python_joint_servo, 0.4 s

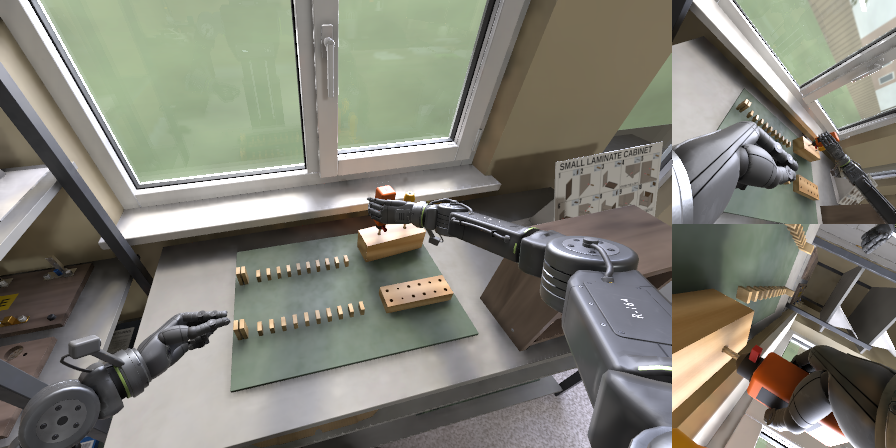R joints 66 46 -90 53 9 34 -13, 709 -291 904, 95 7 -30, -8 100 1, 33, tips 13 16 104, 18 64 105, 3 60 105, -11 60 102, -23 76 91. L joints -12 29 -1 130 73 -49 71, 412 104 977, 5 -100 -1, -90 -5 43, 0, tips 12 -36 105, 20 -41 105, 5 -43 105, -8 -34 54, -18 -33 48. Torso joints 728. Base. Head -14 42. Camera 134 -20 1405, 72 -18 -67, -24 -97 0
right.servo_j([1.149, 0.797, -1.579, 0.927, 0.154, 0.598, -0.219])
right.gripper.move(0.033)
right.move_thumb(0.013, 0.016, 0.104)
right.move_index(0.018, 0.064, 0.105)
right.move_middle(0.003, 0.060, 0.105)
right.move_ring(-0.011, 0.060, 0.102)
right.move_little(-0.023, 0.076, 0.091)
left.servo_j([-0.208, 0.514, -0.020, 2.273, 1.280, -0.857, 1.231])
left.gripper.move(0.000)
left.move_thumb(0.012, -0.036, 0.105)
left.move_index(0.020, -0.041, 0.105)
left.move_middle(0.005, -0.043, 0.105)
left.move_ring(-0.008, -0.034, 0.054)
left.move_little(-0.018, -0.033, 0.048)
torso.move(0.728)
base.move(0.000, 0.000, 0.000)
head.move(-0.243, 0.733)

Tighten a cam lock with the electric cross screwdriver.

right.servo_j([1.202, 0.840, -1.605, 1.004, 0.134, 0.562, -0.165])
right.gripper.move(0.007)
right.move_thumb(0.019, 0.062, 0.080)
right.move_index(0.017, 0.038, 0.097)
right.move_middle(0.004, 0.044, 0.100)
right.move_ring(-0.010, 0.053, 0.100)
right.move_little(-0.023, 0.074, 0.092)
left.servo_j([-0.212, 0.515, -0.018, 2.276, 1.282, -0.856, 1.230])
left.gripper.move(0.001)
left.move_thumb(0.013, -0.039, 0.104)
left.move_index(0.019, -0.041, 0.105)
left.move_middle(0.005, -0.042, 0.105)
head.move(-0.242, 0.733)
